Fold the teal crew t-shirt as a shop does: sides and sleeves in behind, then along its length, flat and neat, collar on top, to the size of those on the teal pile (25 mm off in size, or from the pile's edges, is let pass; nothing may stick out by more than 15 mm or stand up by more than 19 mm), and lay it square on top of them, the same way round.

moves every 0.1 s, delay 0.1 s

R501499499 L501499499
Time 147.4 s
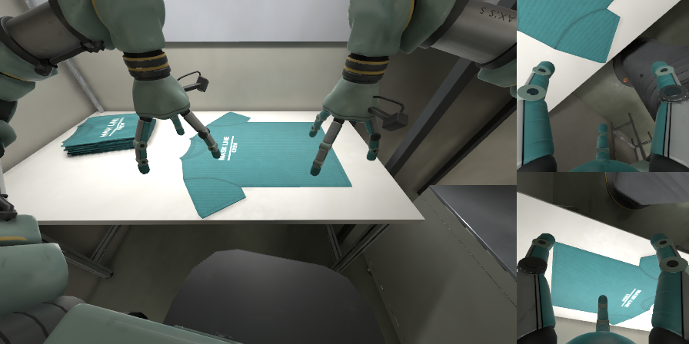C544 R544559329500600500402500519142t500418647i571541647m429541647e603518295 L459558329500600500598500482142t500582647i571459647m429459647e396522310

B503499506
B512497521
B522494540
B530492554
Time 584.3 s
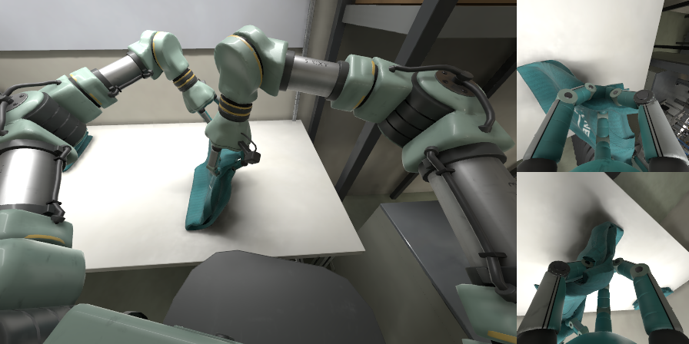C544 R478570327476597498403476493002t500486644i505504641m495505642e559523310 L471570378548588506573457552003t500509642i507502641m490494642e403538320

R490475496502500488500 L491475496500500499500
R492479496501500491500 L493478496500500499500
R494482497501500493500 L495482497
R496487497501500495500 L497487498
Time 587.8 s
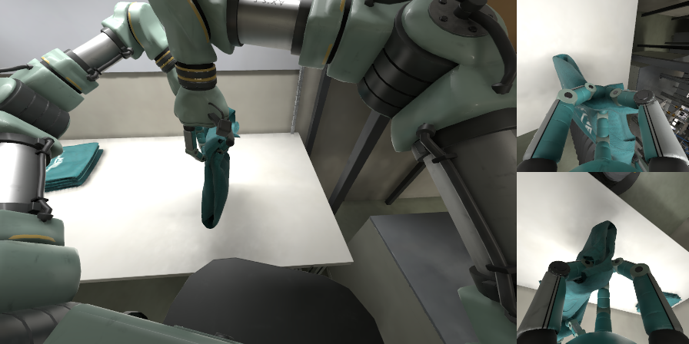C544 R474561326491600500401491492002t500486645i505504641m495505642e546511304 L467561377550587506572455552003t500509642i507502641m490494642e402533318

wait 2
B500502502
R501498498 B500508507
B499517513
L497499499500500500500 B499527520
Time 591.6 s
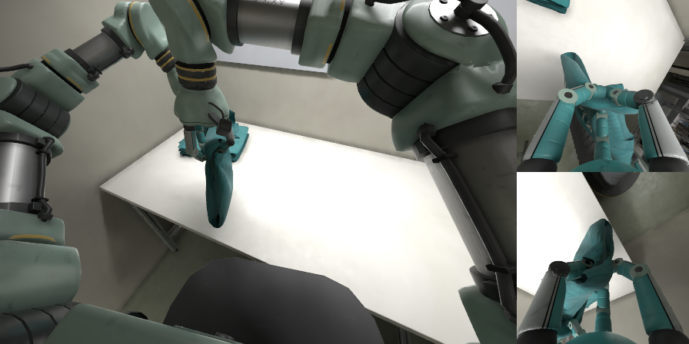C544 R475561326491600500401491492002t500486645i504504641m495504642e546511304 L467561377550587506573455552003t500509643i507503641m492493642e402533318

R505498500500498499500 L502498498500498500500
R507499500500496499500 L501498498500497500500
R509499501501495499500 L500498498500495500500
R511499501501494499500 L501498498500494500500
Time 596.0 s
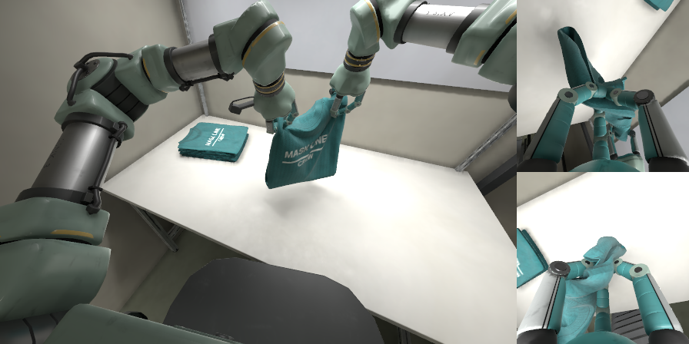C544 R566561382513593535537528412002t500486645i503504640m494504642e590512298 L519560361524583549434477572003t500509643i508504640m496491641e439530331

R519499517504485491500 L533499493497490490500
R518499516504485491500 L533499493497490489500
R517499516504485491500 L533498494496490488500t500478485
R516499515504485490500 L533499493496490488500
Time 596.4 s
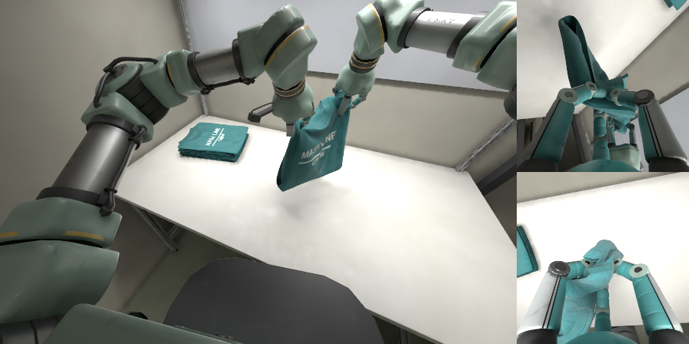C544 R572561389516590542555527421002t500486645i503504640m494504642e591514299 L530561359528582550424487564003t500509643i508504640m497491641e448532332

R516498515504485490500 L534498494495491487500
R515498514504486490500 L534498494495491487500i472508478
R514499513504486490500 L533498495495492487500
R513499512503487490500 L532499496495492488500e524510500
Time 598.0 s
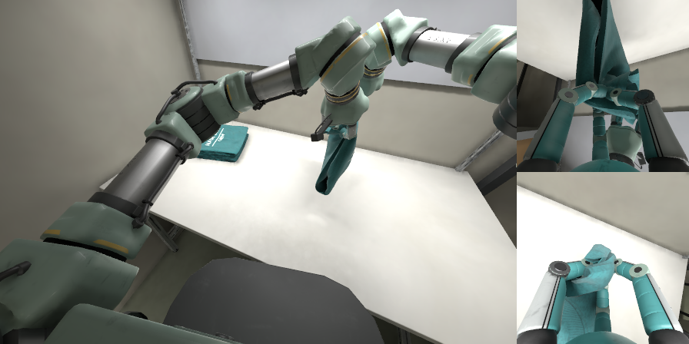C544 R585561402521579558587511453001t500486645i503503640m494503642e593519300 L561561356547577543414530541003t500509643i508504640m498490642e469541332

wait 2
R498498498
L497498499
hold
L497498499
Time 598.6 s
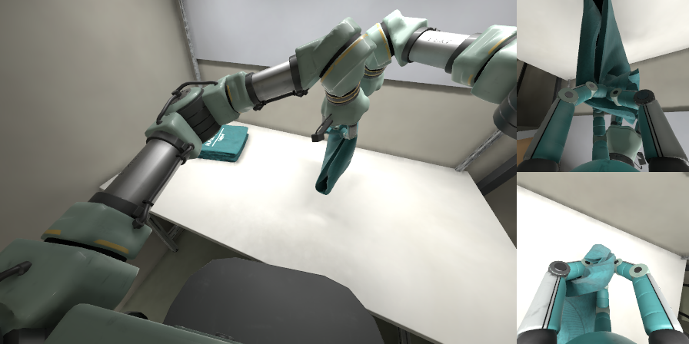C544 R584561402522579558587511453001t500486645i503503640m494503642e593519300 L561561356547577543414530541003t500509643i508504640m498490642e468541332

hold
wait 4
B501502501
B503509504
B507518508
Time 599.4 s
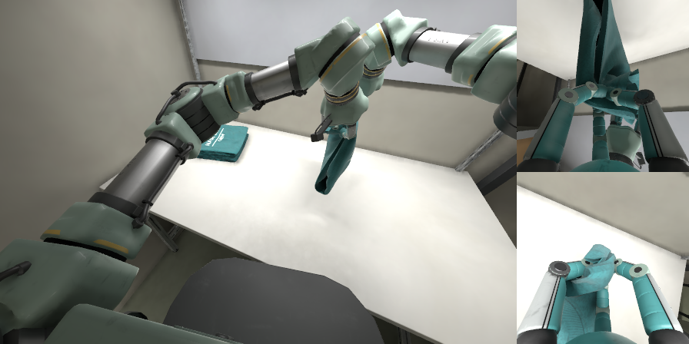C544 R584561402521579558587511453001t500486645i503503640m494503642e591519301 L561561356547577544414529541003t500509643i508504640m498490642e467541333

B511529513
B515538517
B517547521
B520554524
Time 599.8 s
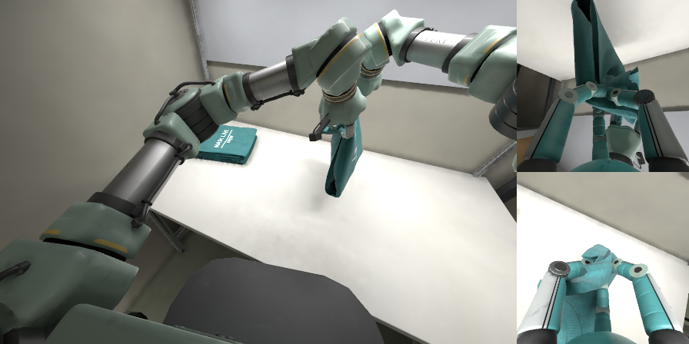C544 R583561403521579558587511453001t500486645i503503640m494503642e591519301 L560561357547577543414530541003t500509643i508504640m498490641e466541333

B522560527
B524564529
B524567530
B524568531
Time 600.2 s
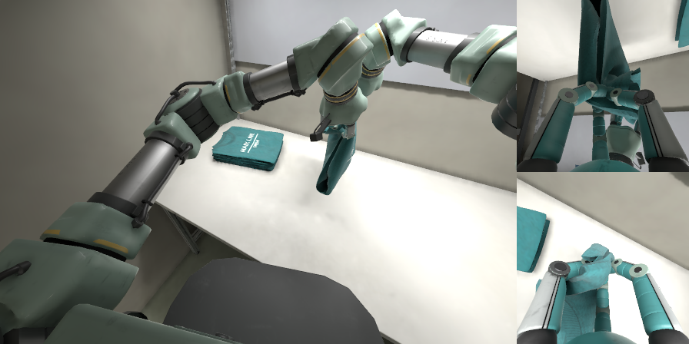C544 R584561402522579558587511453001t500486645i503503640m494503642e588519303 L561561356547577543414530541003t500509643i508504640m498490641e463541334

B524568530
B524566530
B523563528
B521558526
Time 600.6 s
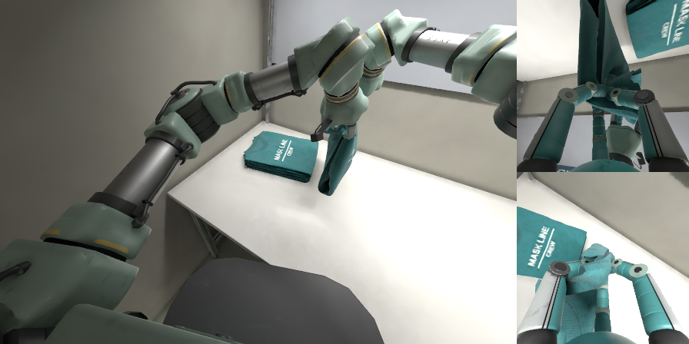C544 R585561402522579558587511453001t500486645i503503640m494503642e593518299 L561561356547577543414530541003t500509643i508504640m498490641e469541332

B519551523
B516543519
B513534515
B509525511
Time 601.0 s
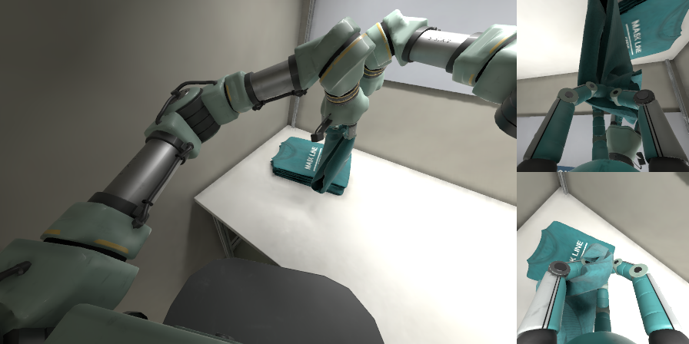C544 R585561402522579557587510453001t500486645i503503640m494503642e594518299 L561561355547577543414530541003t500509643i508504640m498490641e470541331

B506514507
hold
hold
hold
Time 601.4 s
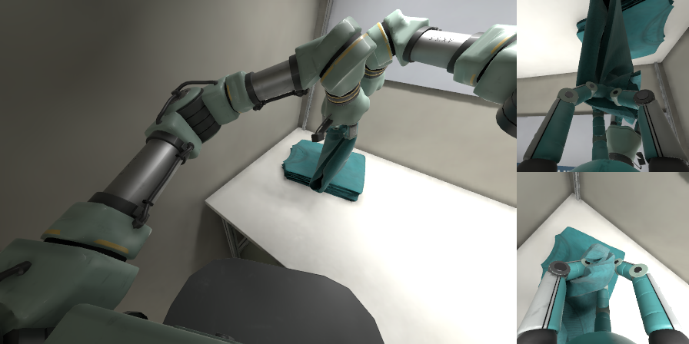C544 R585561402522579558587510453001t500486645i503503640m494503642e594518299 L562560355547577543414530541003t500509643i508504640m498490641e470541332

L499499499
hold
hold
hold
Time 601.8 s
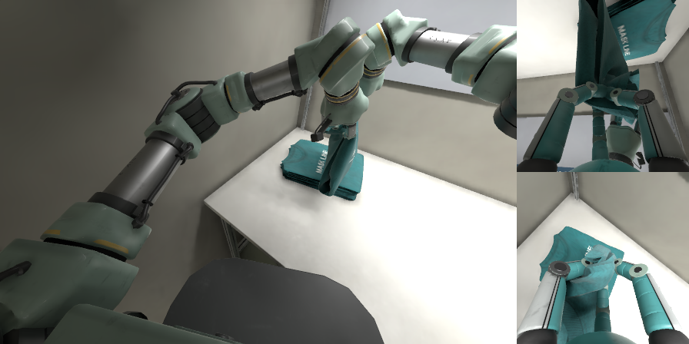C544 R584561402522579558587511453001t500486645i503503640m494503642e592519300 L561561356547577543414530541003t500509643i508504640m498490641e468541332

hold
hold
hold
hold
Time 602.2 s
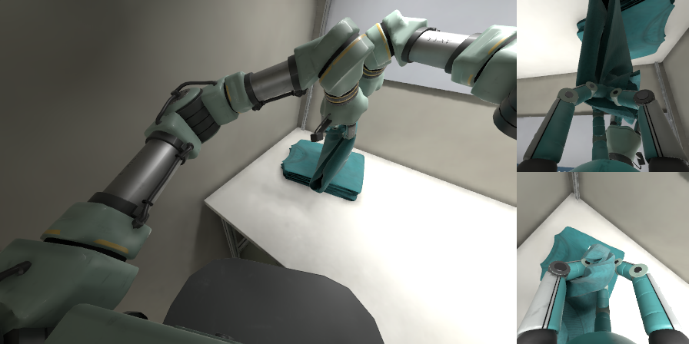C544 R584561402522579558587511453001t500486645i503503640m494503642e593519300 L561561356547577543414530541003t500509643i508504640m498490641e468541332

hold
hold
hold
hold
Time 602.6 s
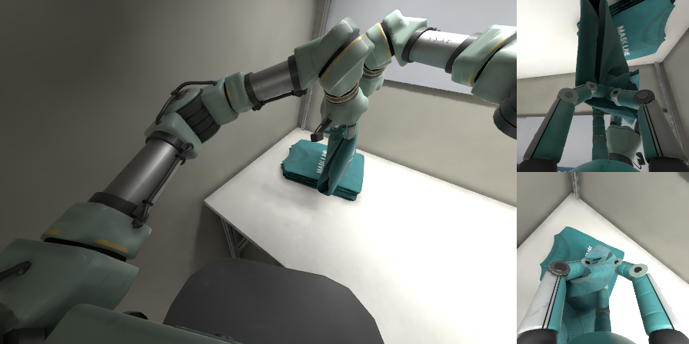C544 R585561402522579558587511453001t500486645i503503640m494503642e593519300 L561561356547577543414530541003t500509643i508504640m498490641e468541332

hold
hold
hold
hold
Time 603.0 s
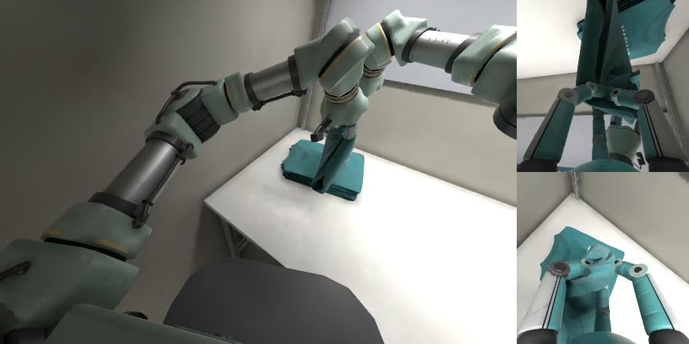C544 R584561402522579558587511453001t500486645i503503640m494503642e593519300 L561561356547577543414530541003t500509643i508504640m498490641e468541332

hold
hold
hold
hold
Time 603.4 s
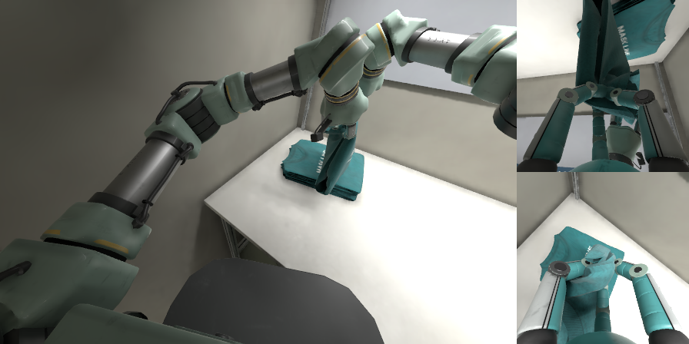C544 R584561402522579558587511453001t500486645i503503640m494503642e593519300 L561561356547577543414530541003t500509643i508504640m498490641e468541332

L499499499
R500499499 L500499500500500499500
R502499500501500499500 L502499500
R505499501 L504499501500500498500
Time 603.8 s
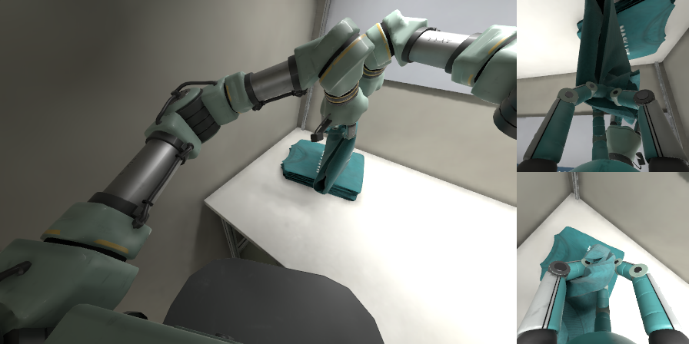C544 R585561402522579558587511453001t500486645i503503640m494503642e593519300 L561561356547577543414530541003t500509643i508504640m498490641e468542332

R507499501502500499500 L507499502501500498500
R509499502502500499500 L509500504501500498500e505503499
R511500503503500499500 L512500505502500497500e508499498
R513500504503500499500 L513500505e508500498
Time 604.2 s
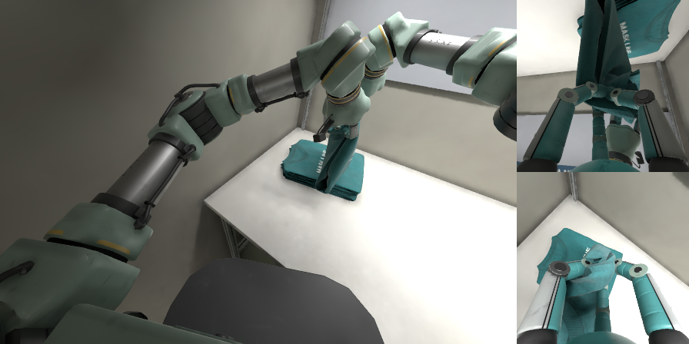C544 R587561403522577559588511453001t500486645i503503640m494503642e594520300 L564561358549575544414532541003t500509643i508504640m498490641e470542332

R516500505504500498500 L516500506502501496500e511504498
R518500506504500498500 L517499507502501496500
R519501507505500498500 L518501508502500496500
R518501507505499498500 L519501508502500496500
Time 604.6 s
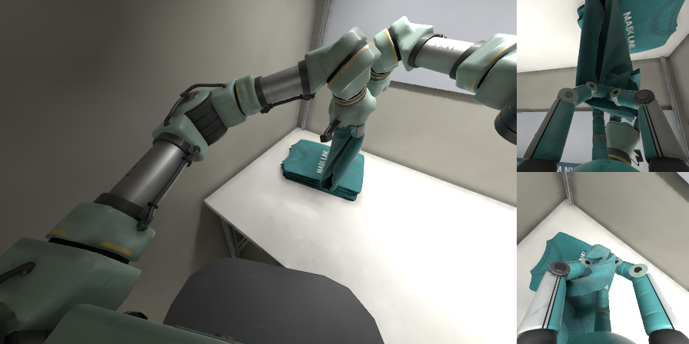C544 R594562406524574562588511453001t500486645i503503640m494503642e596522300 L570562361552572545416534542003t500509643i508504640m498490641e474543331

R518500507505499498500 L520500508502500495500
R519500507505500498500 L519500508502500495500
R519501507504500498500 L519500508502500495500e515505496
R519501507504500498500 L518501508502500496500e514502495
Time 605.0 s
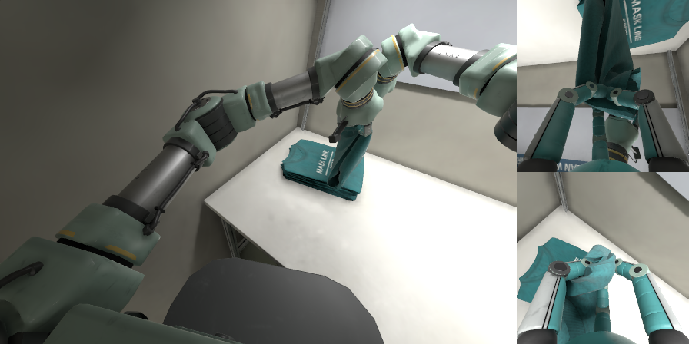C544 R600562409525571566588512454001t500486645i503503640m494503642e598525300 L577562363555569547418537543003t500509643i508504640m498490641e479545330

R518500507504500498500 L519500508502501496500e515502495
R518501506505500498500 L519501508502501495500e516505495
R518500506505500498500 L519500509502501495500e517509494
R519501507505499498500 L519501508502500495500e518504494
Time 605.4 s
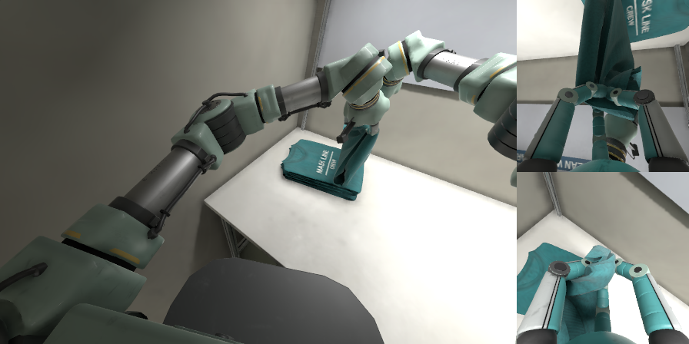C544 R607563412527567570588512455001t500486645i503503640m494503642e599528300 L585563367559565548420540545003t500509643i508504640m498490642e483546328

R519501507505499498500 L518501508502500496500e517503493
R518500507505500498500 L519499508502500495500e518499493
R517500505504500498500 L517500507e518503492
R515500505504500498500 L515500506501500496500
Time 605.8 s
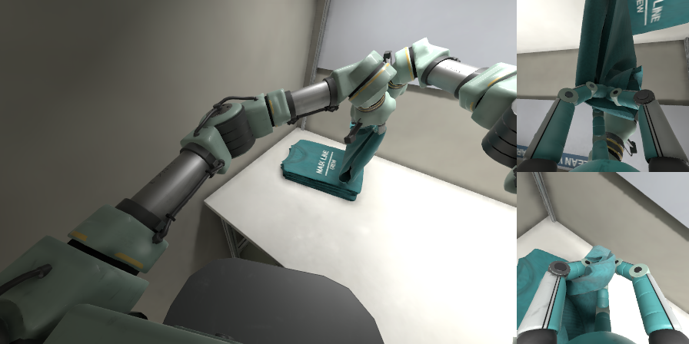C544 R613564415527563573589513456001t500486645i503503640m494503642e599531301 L590564370562562549422543545003t500509643i508504640m498490642e488546326

R512499504503500498500 L512499505501500496500
R510500503503500498500 L511500504
R508499502 L508500503501501497500
R506499500502500499500 L506499502
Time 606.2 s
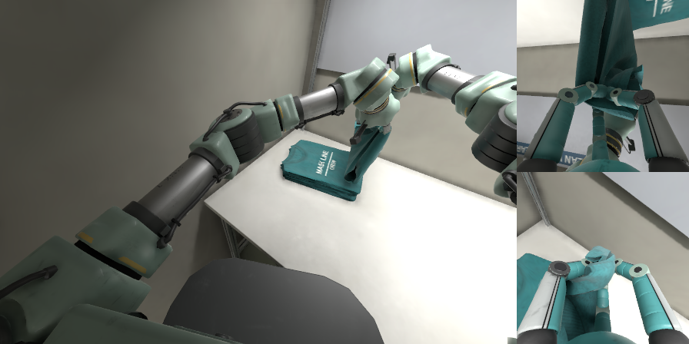C544 R618565418529560575589512456001t500486645i503503640m494503642e599534302 L596565373564559549423545546003t500509643i508504640m498490642e492548324

R504499499 L504499501501500498500e505499496
L502498500501500499500e506494497
hold
hold
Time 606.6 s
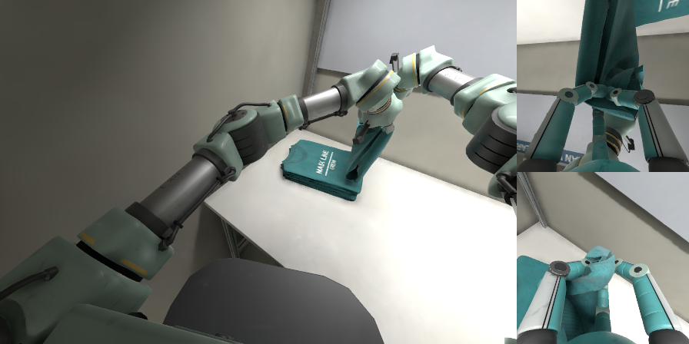C544 R620565418529559575589513456001t500486645i503503640m494503642e598535303 L597565373565558549424546546003t500509643i508504640m498490642e493546323

hold
R498498497
hold
hold
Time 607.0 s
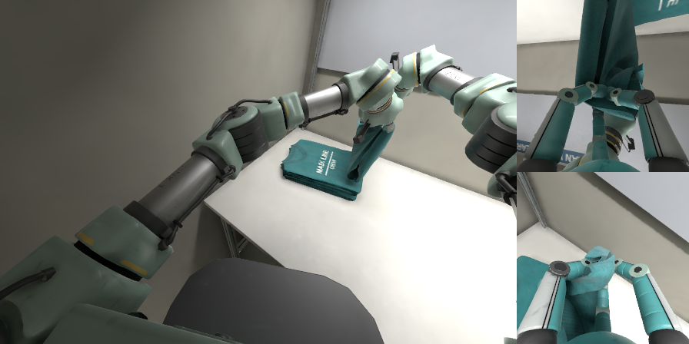C544 R620564418529559575589513456001t500486645i503503640m494503642e598535303 L598564373565557549424546547003t500509643i508504640m498490642e493546324

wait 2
R497498497
R496498496
R495498495
hold
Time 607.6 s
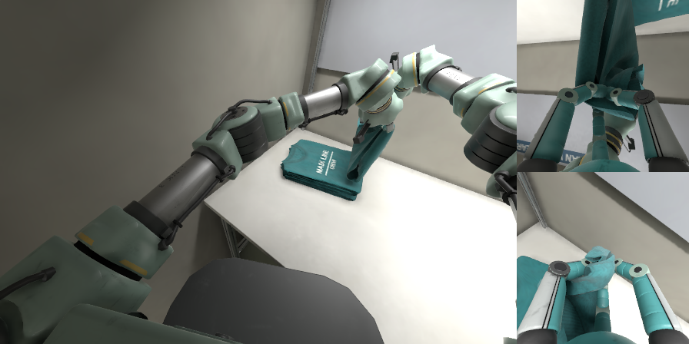C544 R620564418529559575589513456001t500486645i503503640m494503642e598534302 L598564373565557549424546547003t500509643i508504640m498490642e493546324

hold
hold
hold
hold
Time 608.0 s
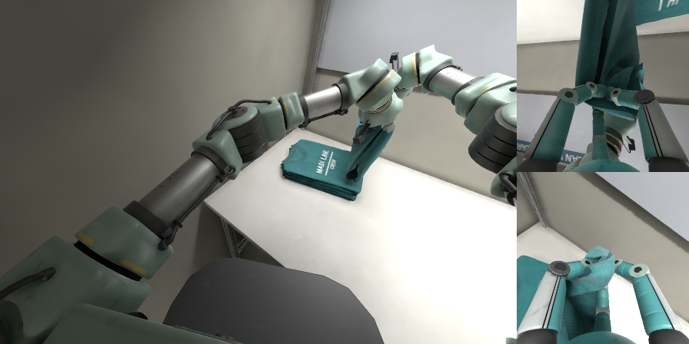C544 R619564418529559575589513456001t500486645i503503640m494503642e599534302 L597564373565557549424546547003t500509643i508504640m498490642e493546324

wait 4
R498498496501499500500 L498498497
R498498495 L499498496
R499498493 L499498494
R500498491499500499500 L500498492499500500500
R501499489 L501498490
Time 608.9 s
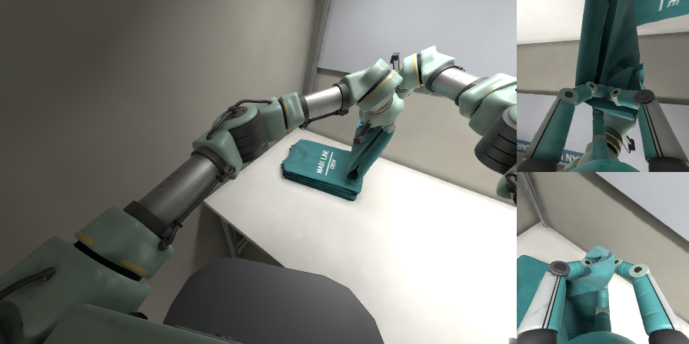C544 R620564417528559576589513457001t500486645i503503640m494503642e601534301 L598564372565558549424546547003t500509643i508504640m498490642e493546323

R501499487498500499500 L502499488498500500500
R502500486498500500500 L503500487498500500500
R502500485497501500500 L503501486498500500500
R502502486497501500500 L503502486498500500500
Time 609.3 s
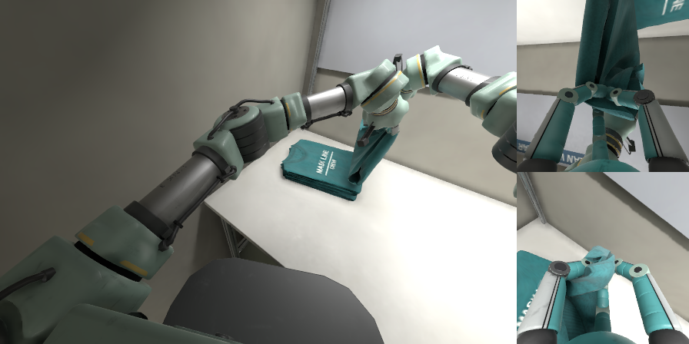C544 R621565413529561574589511456001t500486645i503503640m494503642e604532298 L599565369565559548424547545003t500509643i508504640m499490642e494546323

R501503486497501499500 L502503486498499500500
R501506488497501499500 L502506488498499501500
R500508490497501499500 L501508489498499501500
R500509492497501499500 L500510492
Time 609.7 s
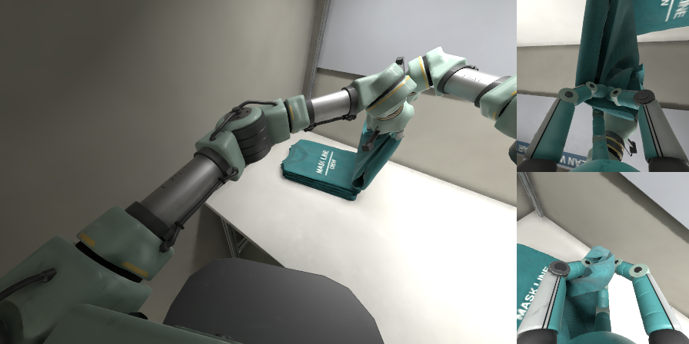C544 R622568410531563571589508454001t500486645i503503640m494503642e607531296 L601567365564561547423547543003t500509643i508504640m499490642e495546322

R499510493 L499510494
R499509495498500500500 L499509496499500500500
R499507496498500500500 L498507497
R498504497 L498505497
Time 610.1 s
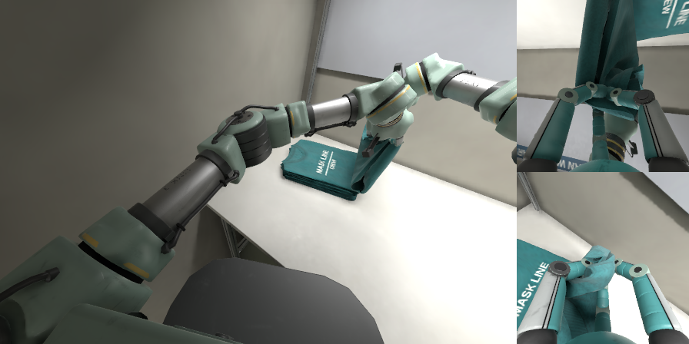C544 R622571408531565569588507454001t500486645i503503640m494503642e608532296 L601571364564561547423547543003t500509643i508504640m499490642e495548323

R497502497 L498503497
L498501498
hold
R499499498
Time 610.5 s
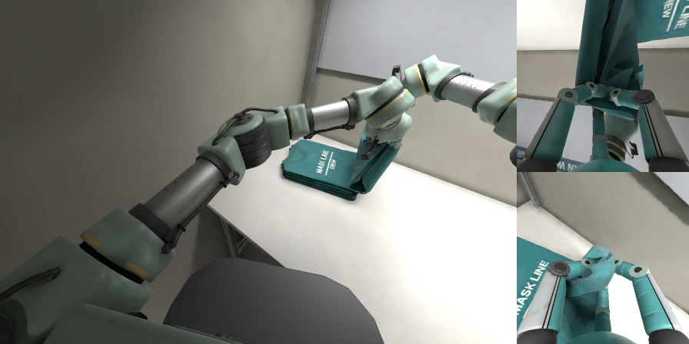C544 R622572408531565569588507454001t500486645i503503640m494503642e608532296 L601572364564561547423547543003t500509643i508504640m499490642e495549323

hold
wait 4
R498498499
hold
hold
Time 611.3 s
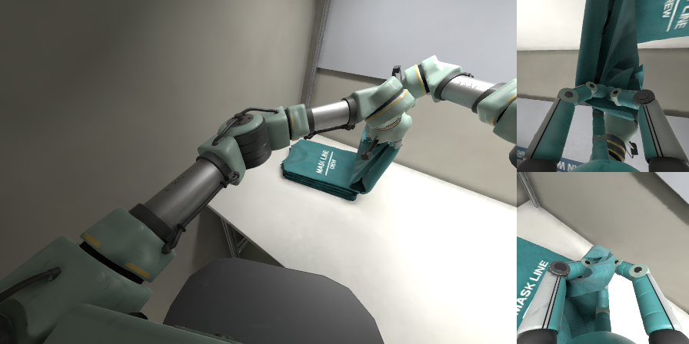C544 R622572408531565569588507454001t500486645i503503640m494503642e607533296 L601572364564561547423547543003t500509643i508504640m499490642e495549323

hold
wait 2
R497498499 L497498499499499500500
R495498499500501499500 L496498500
R492498501 L493498502498499500500m521522477
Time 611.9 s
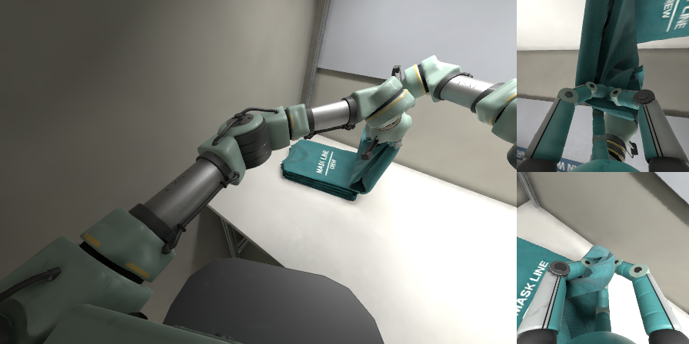C544 R622572409531565569588507454001t500486645i503503640m494503642e607533297 L601572364563562547423548542003t500509643i508504640m499490642e495549323

R490498502 L490498503
R487499505501499500500 L486499505497500499500
R484500506 L483500507497500499500
R481501508501498500500 L481501509496500499500
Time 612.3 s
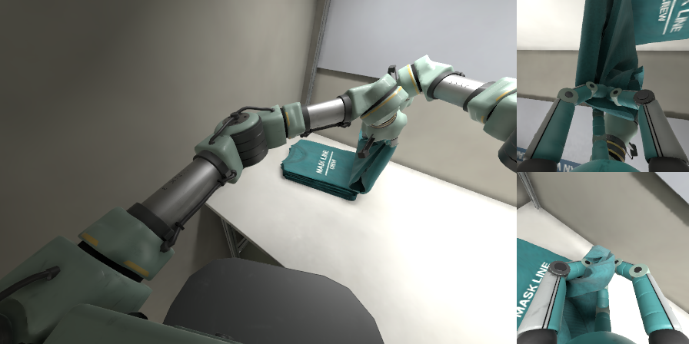C544 R619572411531565569588507454001t500486645i503503640m494503642e604533298 L597572365564563545423549540003t500509643i508505640m499490642e492550324

R480501508502499499500 L479502510496499499500
R479502508502498499500 L479503509496499499500
R478503508 L478504510496499499500
R479504508502498499500 L478504510497499499500
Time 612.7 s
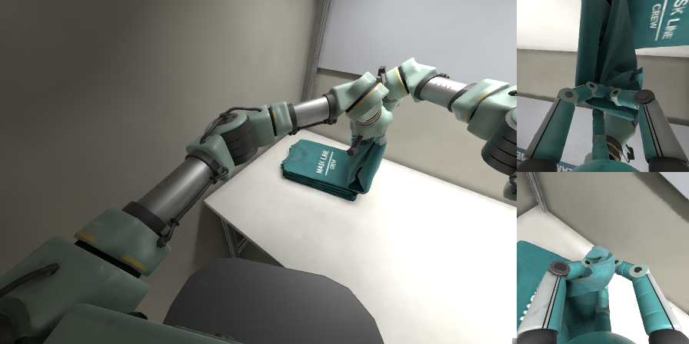C544 R613574414531564571589507455001t500486645i503503640m494503642e601534301 L591574369564564543423552537003t500509643i508505640m499490642e486551327

R478506509502498498500 L479505509497499499500
R480507508502498498500 L479506509497499498500
R480508508 L480508509497499498500
R481509508502498499500 L480510509497499498500
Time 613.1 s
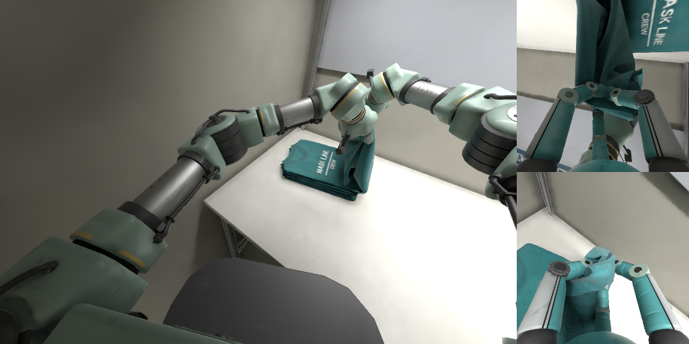C544 R606577418530562573590506457001t500486645i503503640m494503642e597536304 L584577373564564541423554534003t500509643i508505640m499490642e480554330

R481510507502498499500 L481511508497499498500
R482512507502498498500 L482511508497499498500
R483512506501498498500 L483512507498499498500
R483512506501498498500 L484512507498498498500
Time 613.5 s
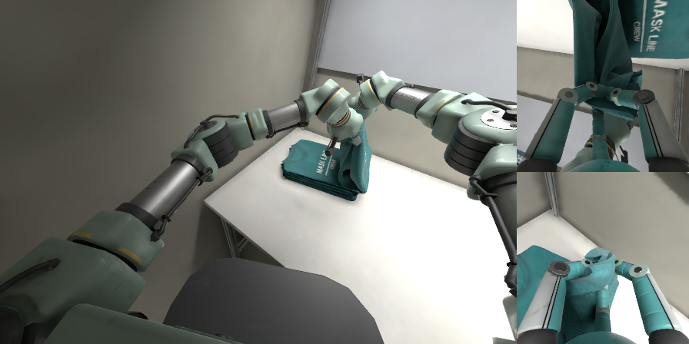C544 R601580421530560574591505459001t500486645i503503640m494503642e592539306 L579580376565564540424557532003t500509643i508505640m499490642e475558331

R484512505501498498500 L486512506
R488510503 L488511505498499499500
R490508502501498499500 L490509503
R493506500501499499500 L492505502499499499500
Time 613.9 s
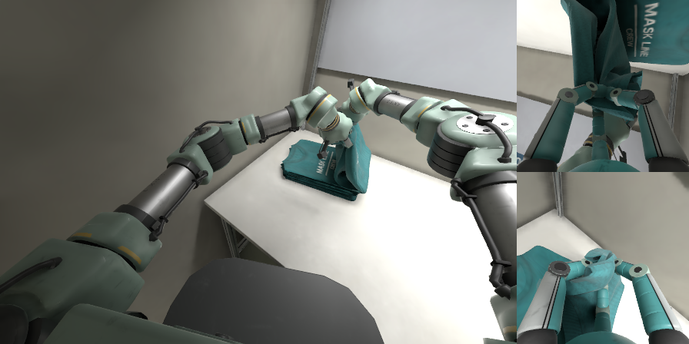C544 R597585423529559575592504461001t500486645i503503640m494503642e589542308 L575585378565564540424558530003t500509643i508505640m499490642e472562332

R495503499 L495503501
hold
L498499499500500500500
hold
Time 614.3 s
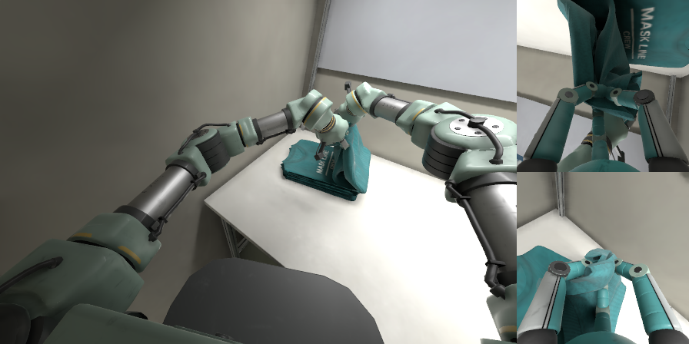C544 R596586423529559575592504461001t500486645i503503640m494503642e589543308 L574586379565564540424559529003t500509643i508505640m499490642e471563332

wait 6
R500498495 L501498497
R504498493 L504498496500501500500 B501501503
R511498490500501500500 L509499493 B501502507
R517499487500502500500 L513499490500502500500 B502503510
R523499483500503500500 L517499487500503500500 B503504513
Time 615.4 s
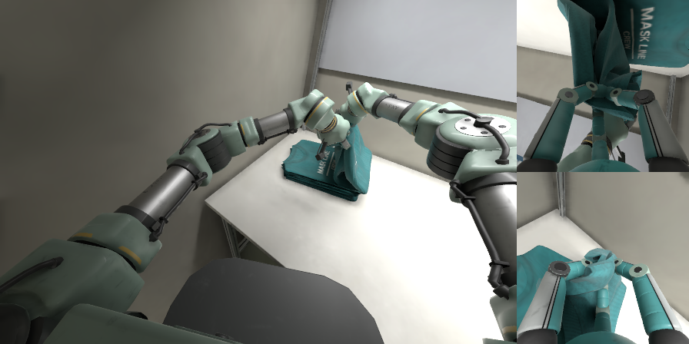C544 R599586422530559575592504461001t500486645i503503640m494503642e592542307 L577586377566564539425559530003t500509643i508505640m499490641e473563331

R528498479500504500500 L523498483500504500500 B504505516
R533499476500505500500 L527498481500505500500 B504506519
R537498473500505500500 L530498478500505499500 B504507520
R540497470500505500500 L532498475500505499500 B505507522
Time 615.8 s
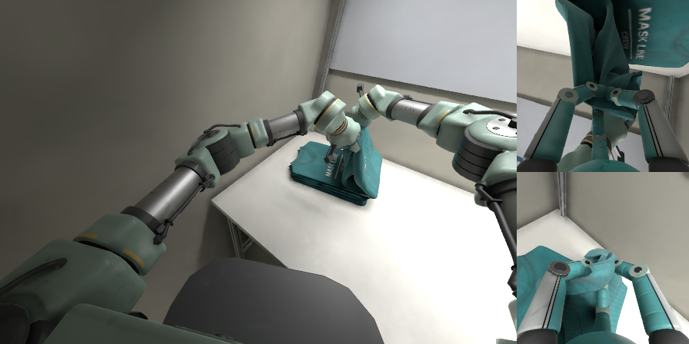C544 R610586415533559574590504456001t500486645i503503640m494503642e602540302 L586586372567565536426559534003t500509643i508505640m499490641e480562329

R541498468500505500500 L533498473500505499500 B505507523
R542498467500506500500 L534498472500506500500 B505508524
R543499466500506500500 L534498471500506500500 B505508524
R540498465500506500500 L532498471500506500500 B505508524
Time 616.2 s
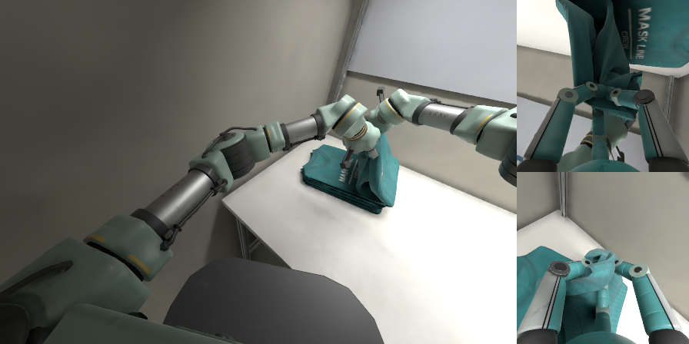C544 R624586405538559571587504450001t500486645i503503640m494503642e613538293 L597586363570564531429559538003t500509643i508505640m499490641e490562325

R538498466500505499500 L531498472500505500500 B505507522
R536498468500505499500 L529498473500505500500 B505506521
R533498470500505500500 L526498475500505500500 B504506519
R528498474500504500500 L522498478500504500500 B503505516
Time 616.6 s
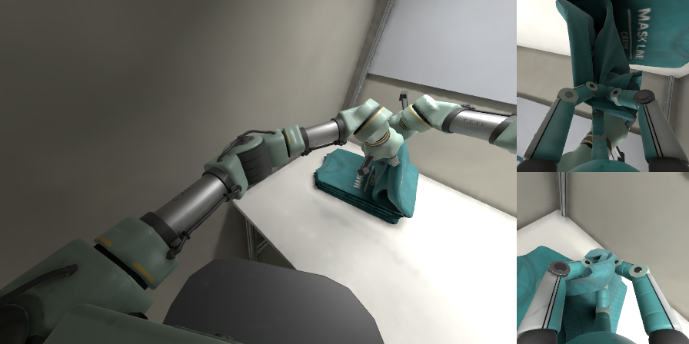C544 R636586395542559569584504446001t500486645i503503640m494503642e622537285 L607586355571565527431559542003t500509643i508505640m499490641e498561320

R522498477500503500500 L517498481500503499500 B503504513
R515497482500502500500 L512497484501502499500 B503503510
R512498487500502500500 L509498489 B502502507
L504499494500501500500
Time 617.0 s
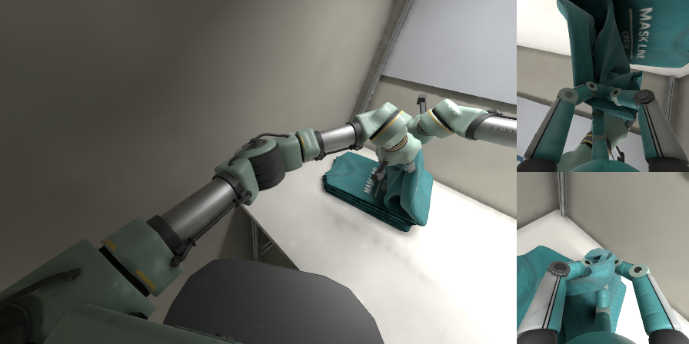C544 R644586388545559567582504442001t500486645i503503640m494503642e627537279 L614586349573564525433559545003t500509643i508505640m499490641e503561317

R502498496
hold
hold
hold
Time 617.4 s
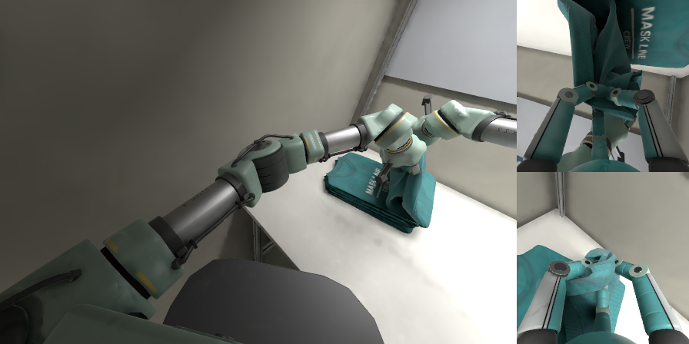C544 R645586387545559567581504442001t500486645i503503640m494503642e627537278 L614586349572564524433559545003t500509643i508505640m499490641e504560317

hold
hold
hold
R499498498
